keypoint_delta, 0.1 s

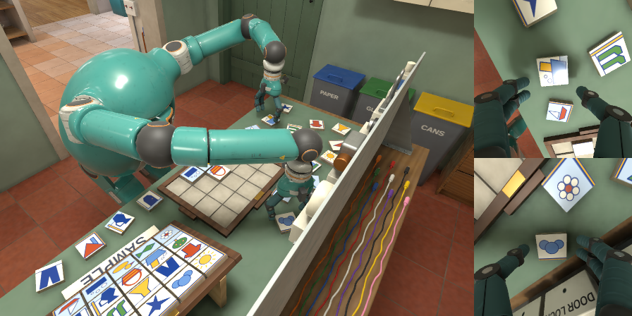R 148 606 445, 0 100 0, 97 0 25, 74, tips 0 -46 146, 12 44 147, -12 45 147. L 130 594 900, 0 100 0, 57 0 -82, 73, tips 0 46 146, 12 -44 147, -12 -44 147. Base. Camera 657, 1 68 73, 100 -2 0

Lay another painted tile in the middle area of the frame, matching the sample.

R500500500495500498504500501t500500500i500500500m500501500 L513511515513499504486499494t500500500i500500500m500500500 B500500500
